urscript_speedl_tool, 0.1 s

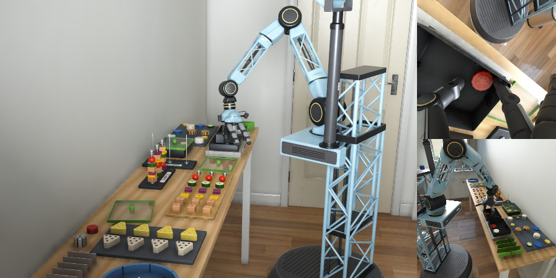R 121 757 2587, 8 98 -20, 38 -21 -90, 63, tips 0 -61 175, 30 126 155, 0 25 191, -30 126 155. Base. Camera 1688, 0 27 96, 100 0 0

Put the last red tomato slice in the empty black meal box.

speedl(in_tool([0.000, 0.000, 0.000, 0.00, 0.00, 0.00]), a=5)
rq_move(170)
set_thumb([0.000, 0.027, -0.002])
set_index([0.000, 0.000, 0.000])
set_middle([0.000, 0.000, 0.000])
set_ring([0.000, 0.000, 0.000])
set_base([0.000, 0.000, 0.00])
